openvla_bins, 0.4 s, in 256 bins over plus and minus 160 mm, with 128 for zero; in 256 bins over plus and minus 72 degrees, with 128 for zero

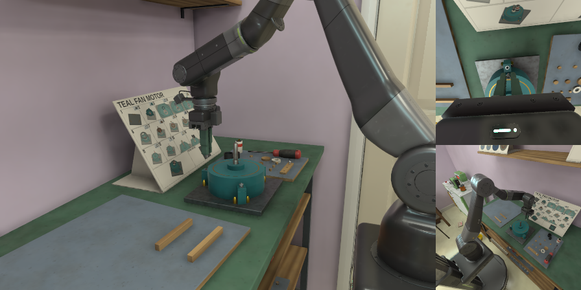R -33 13 960, 3 96 29, 42 -27 87, 10. Base. Camera 403, -3 -96 -28

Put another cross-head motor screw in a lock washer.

126 142 131 128 128 128 0 128 128 128
